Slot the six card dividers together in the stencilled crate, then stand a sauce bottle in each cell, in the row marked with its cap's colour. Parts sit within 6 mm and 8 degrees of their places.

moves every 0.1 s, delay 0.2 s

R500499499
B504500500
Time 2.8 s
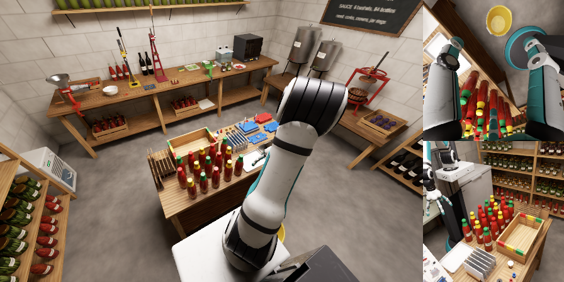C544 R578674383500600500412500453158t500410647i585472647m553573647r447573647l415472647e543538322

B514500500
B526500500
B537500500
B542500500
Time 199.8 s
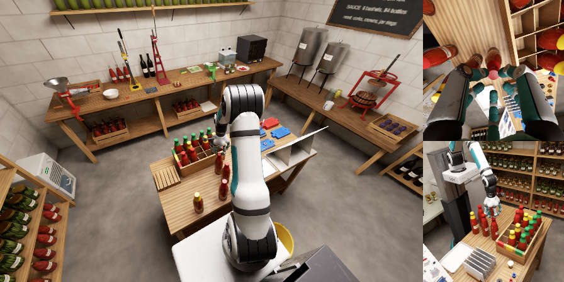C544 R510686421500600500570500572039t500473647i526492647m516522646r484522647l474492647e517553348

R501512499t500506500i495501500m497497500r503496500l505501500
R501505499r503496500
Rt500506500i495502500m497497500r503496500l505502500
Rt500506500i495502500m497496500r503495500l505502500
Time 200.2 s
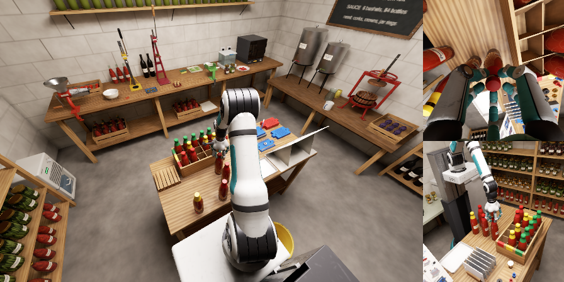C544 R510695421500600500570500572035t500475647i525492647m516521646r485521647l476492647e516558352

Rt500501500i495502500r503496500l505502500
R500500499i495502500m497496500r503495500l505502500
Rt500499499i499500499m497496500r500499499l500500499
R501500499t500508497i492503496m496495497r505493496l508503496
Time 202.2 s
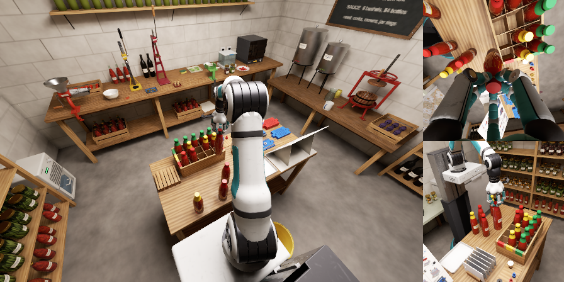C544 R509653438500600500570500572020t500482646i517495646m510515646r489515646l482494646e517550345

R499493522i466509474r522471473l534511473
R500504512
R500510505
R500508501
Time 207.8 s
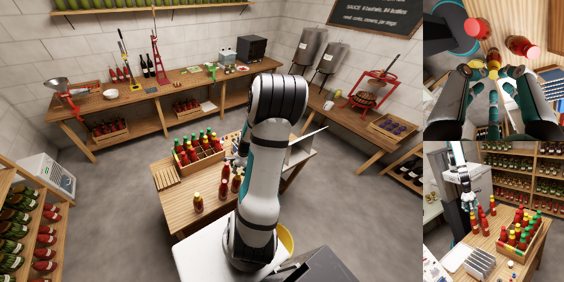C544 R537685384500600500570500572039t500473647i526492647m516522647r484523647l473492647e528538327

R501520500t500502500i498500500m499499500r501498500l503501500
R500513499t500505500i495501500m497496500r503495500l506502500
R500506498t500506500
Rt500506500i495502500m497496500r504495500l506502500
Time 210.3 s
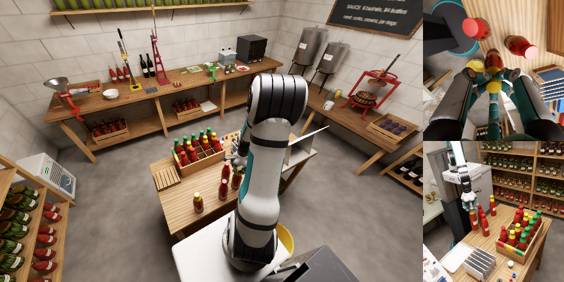C544 R536681385500600500570500572020t500481646i518494646m511514646r490514646l483495646e528537325

R496443504
R495443505
R493444506
R492450509
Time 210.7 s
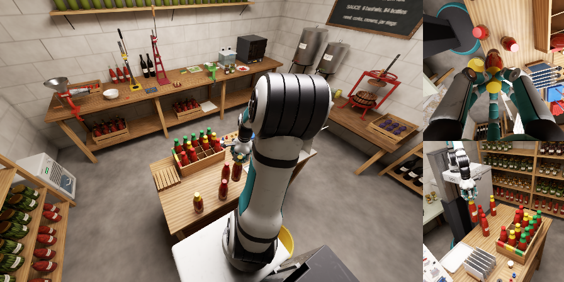C544 R534655387500600500570500572020t500481646i518494646m511514646r490514646l483495646e525529305

R490458511
R483471518
R476483525r518471474l534508474
R469493533
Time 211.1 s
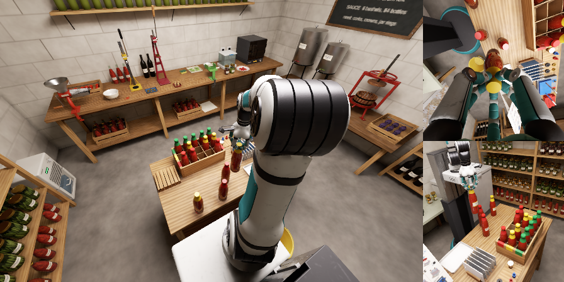C544 R531637391500600500570500572020t500481646i518494646m511514646r490514646l483495646e524528300

R464498538
R462500539
R462501539
R463503538
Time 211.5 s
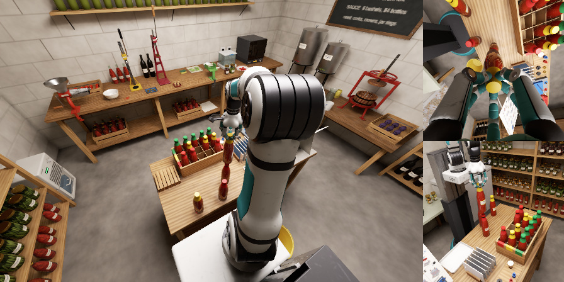C544 R516634406501600499570500572020t500481646i518494646m511514646r490514646l483494646e520532315

R463505538
R463507538
R463507538
R463507538
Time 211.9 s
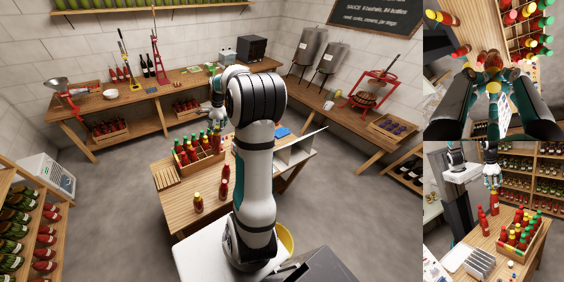C544 R500636423501600499570500572020t500481646i518494646m511514646r490514646l483494646e514540331

R463507537
R463507537
R465507537
R471509531
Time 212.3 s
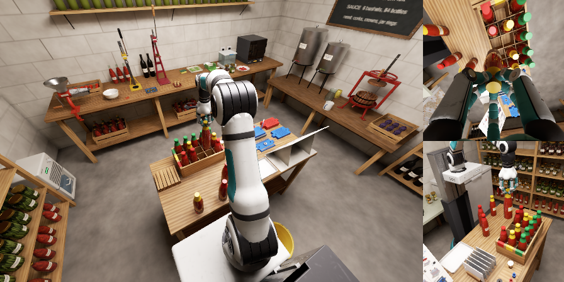C544 R484641439501600499570500572020t500481646i518494646m511514646r490514646l483494646e507553346

R478512523
R487514513
R495515505
R499509501
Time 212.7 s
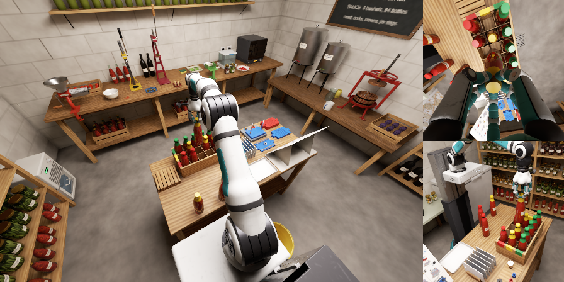C544 R473646451501600499570500572020t500481646i518494646m511514646r490514646l483494646e502565354

hold
hold
hold
hold
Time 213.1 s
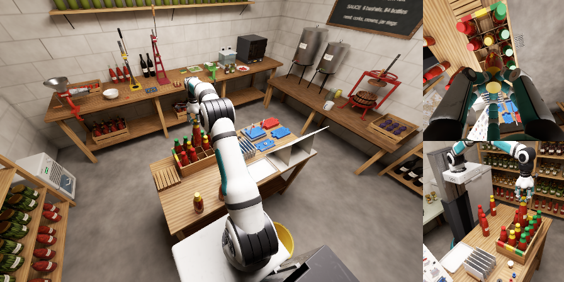C544 R471651453500600500570500572020t500481646i518494646m511514646r490514646l483494646e501569357

hold
R502497498r518471474l534507474
hold
hold
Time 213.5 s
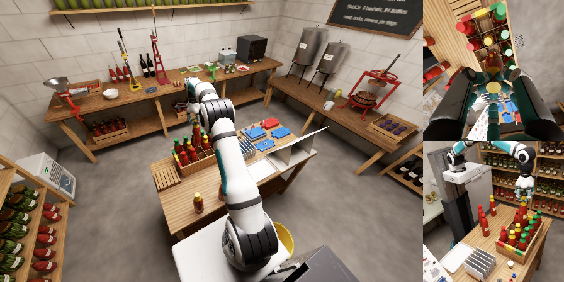C544 R471651453500600500570500572020t500481646i518494646m511514646r490514646l483494646e501568356

hold
R501507499
R501518499
R501528499499500501500
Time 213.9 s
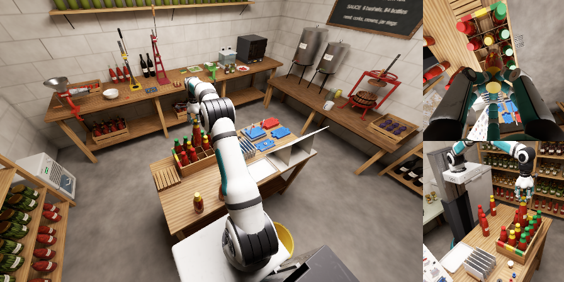C544 R471651453500600500570500572020t500481646i518494646m511514646r490514646l483494646e501569357

R501531499
R502532498500500500500
R501531498
R501535499
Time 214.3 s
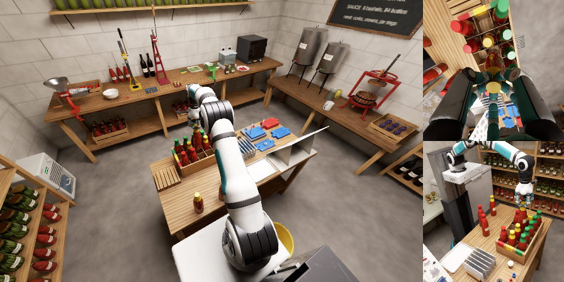C544 R471662453500600499570501572020t500481646i518494646m511514646r490514646l483494646e500572359

R501540499
R501540499
R501534499
R501525498
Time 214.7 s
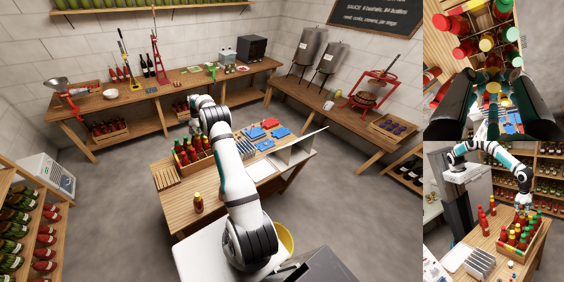C544 R472679453500600499570501572020t500481646i518494646m511514646r490514646l483494646e499579362

R501519498t500520488i474509482m484479482r514477482l527506482
R500511499t500507497i490503495m494492495r505491495l510502495
R500505499t500499500i500500501m500500501r500500501l500500501
Ri501500500m500501500r500501500l499500500
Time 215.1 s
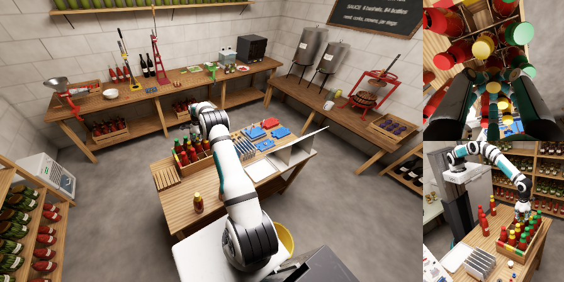C544 R472692452500600499570501572020t500481646i518494646m511514646r490514646l483494646e499585364

Rt500500499m500500499r500500499
Rt500500499i500500499m500500499r500500499l500500499
Rt500498499i502499499m502502499r499502499l498499499
Rt500495500i505499500m503504500r497505500l495498499
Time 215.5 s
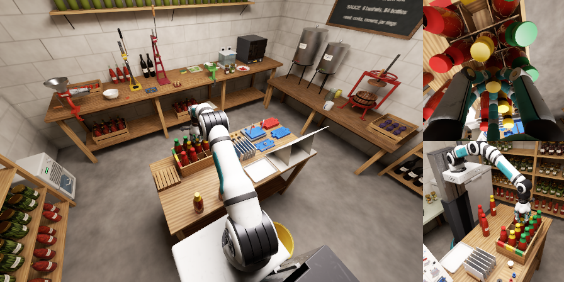C544 R471693453500600499570501572025t500479647i520493647m512516646r488516647l480493647e498586365

R501498499t500495500i505499500m503505500r496506500l495498499
R500494499t500498500i502500500m501503500r498503500
R500486498t500498500i503499500m502503500r498503500l496499500
R501479498l498500500
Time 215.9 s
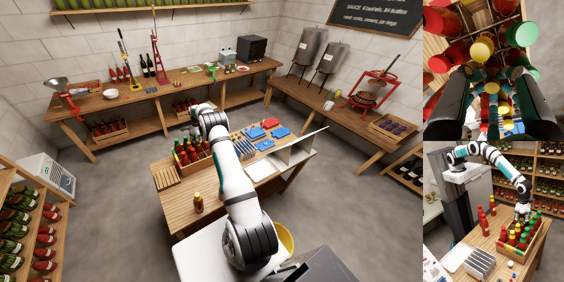C544 R471694453500600499570501572033t500474646i523492646m514519646r486519646l477492646e498586365

R504472496
R507469493
R514475486
R523486477
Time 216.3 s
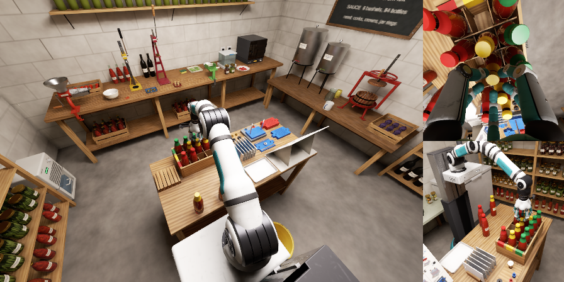C544 R472684452500600499570500572038t500473646i526491646m516522646r484522646l474491646e500578362

R532495468
R537499463
R539501460500500500500
R539501460
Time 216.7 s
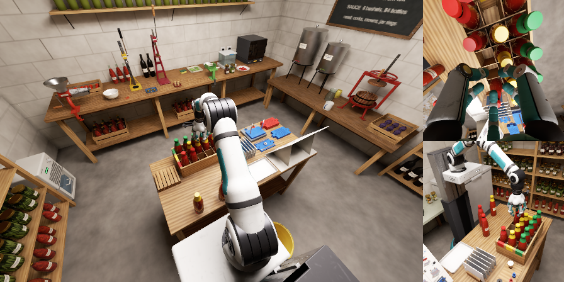C544 R480679443500600499570500572039t500473646i526491646m516522646r484522646l474491646e504567357

R539501460
R539502460
R539502460
R539501461
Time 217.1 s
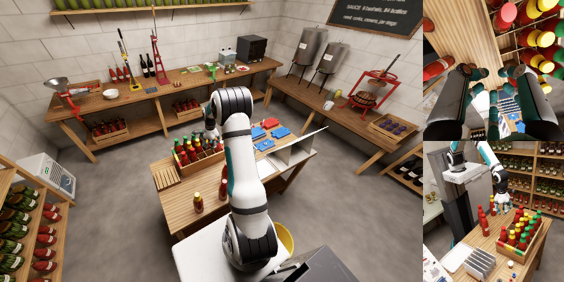C544 R496680427500600500570500572039t500473646i526491646m516522646r484522646l474491646e511554348

R538502462
R535504464
R527507472
R518508481
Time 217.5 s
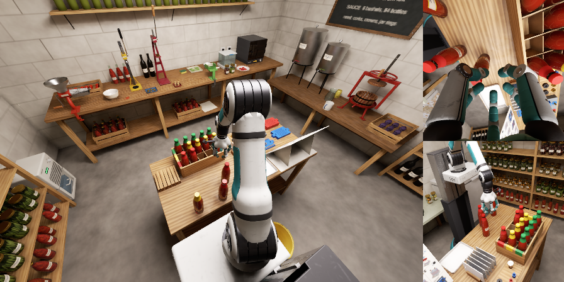C544 R513681410500600500570500572039t500473646i526491646m516522646r484522646l474491646e518545339

R509506490
hold
hold
hold
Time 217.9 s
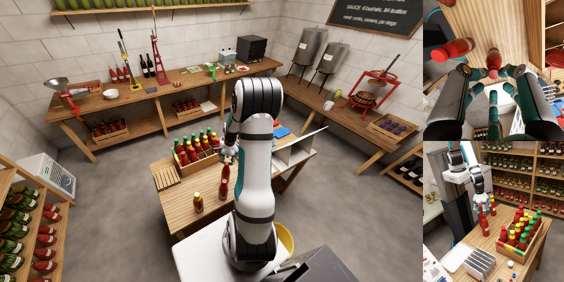C544 R521684401500600500570501572039t500473646i526491646m516522646r484522646l474491646e522543337

hold
R501511500
R501523500501501500500
R501526500
